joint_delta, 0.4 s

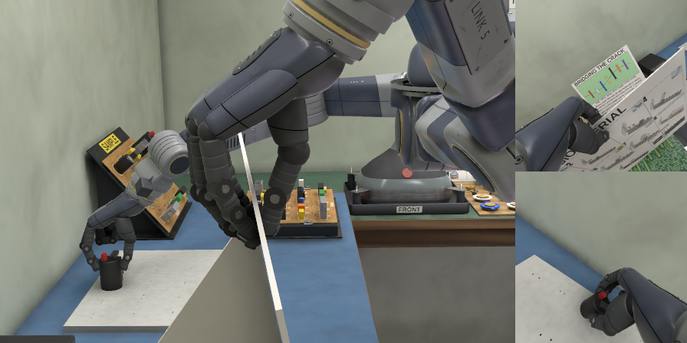R joints 2 84 -102 48 65 -45 47, 686 31 60, 5 2 -100, 97 23 5, 34, tips 15 21 124, 24 69 125, 6 69 125, -10 40 65, -21 39 59. L joints 104 102 -40 34 85 -110 -45, 170 716 377, -3 -10 -99, -97 -24 5, 0, tips 16 -39 124, 22 -52 125, 7 -50 124, -12 -48 122, -28 -50 109. Torso joints 535. Base. Camera 7 1209 531, 30 -93 -22, -95 -30 -3

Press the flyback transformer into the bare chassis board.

R518515508527502485499484t503527492i498486496m499488496r500500496l500500497 L501501501500501499500500t502467482i497523487m498508496r501505498l500500500 B500500500
